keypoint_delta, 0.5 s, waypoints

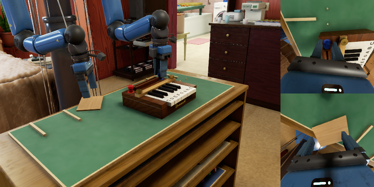R -221 357 924, 13 99 0, -10 1 -100, 90. L 72 328 1015, 0 100 -1, 55 0 -83, 32. Base. Camera 423, -2 38 92, 100 5 0

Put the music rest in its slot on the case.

R427516507569477447636447564 L500494499499501501499501501 B500500500
